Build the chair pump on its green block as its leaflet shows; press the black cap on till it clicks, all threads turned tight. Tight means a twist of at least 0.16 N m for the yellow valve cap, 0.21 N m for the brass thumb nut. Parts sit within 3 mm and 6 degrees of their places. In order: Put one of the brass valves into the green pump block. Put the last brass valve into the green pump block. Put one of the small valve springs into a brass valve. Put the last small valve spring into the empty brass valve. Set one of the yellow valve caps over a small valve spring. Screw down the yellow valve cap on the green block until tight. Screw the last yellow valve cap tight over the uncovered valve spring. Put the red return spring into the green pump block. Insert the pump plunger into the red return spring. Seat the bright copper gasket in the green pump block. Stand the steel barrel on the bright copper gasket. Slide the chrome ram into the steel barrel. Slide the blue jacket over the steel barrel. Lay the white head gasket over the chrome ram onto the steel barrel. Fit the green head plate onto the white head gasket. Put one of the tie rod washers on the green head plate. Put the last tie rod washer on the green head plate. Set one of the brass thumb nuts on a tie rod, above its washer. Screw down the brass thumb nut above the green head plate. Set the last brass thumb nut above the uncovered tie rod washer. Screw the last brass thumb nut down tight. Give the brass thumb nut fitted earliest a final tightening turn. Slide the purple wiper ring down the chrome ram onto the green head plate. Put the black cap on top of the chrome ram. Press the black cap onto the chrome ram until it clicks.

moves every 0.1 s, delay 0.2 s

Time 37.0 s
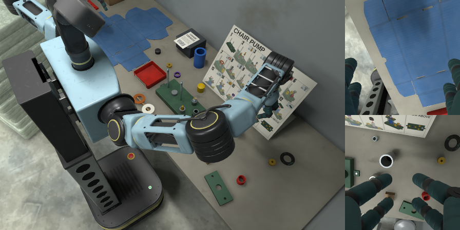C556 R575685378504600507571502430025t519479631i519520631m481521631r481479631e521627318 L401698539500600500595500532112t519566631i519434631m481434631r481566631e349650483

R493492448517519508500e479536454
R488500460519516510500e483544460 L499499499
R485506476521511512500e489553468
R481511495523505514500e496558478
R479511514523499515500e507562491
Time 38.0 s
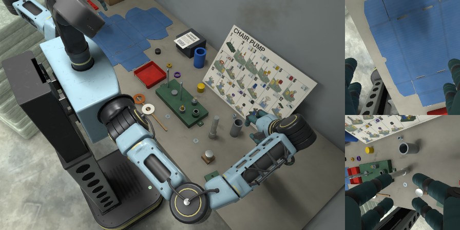C556 R566682363482579558541560431025t519479631i519520631m481521631r481479631e516667296 L401698539500600500595500532112t519566631i519434631m481434631r481566631e349650484

R496515570498478498500e538511556
R498516567492479494500e536498559
R500514563488480489500e531486558
R501509555485481485500e525476555
R503504547483483482500e520467552
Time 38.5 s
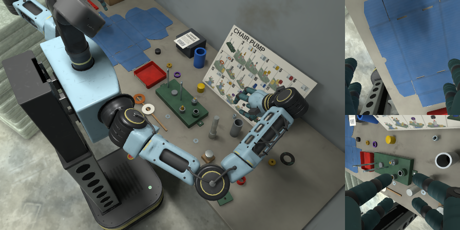C556 R563688389464577552556563446025t519479631i519520631m481521631r481479631e529673314 L401698539500600500595500532112t519566631i519434631m481434631r481566631e349650484

R506498538482485481500e514464548 Le500500500
R509494529482488480500e508463543
R512489520483490479500e504463537
R513486513484492480500e500465531
R513484508486494482500e498468526
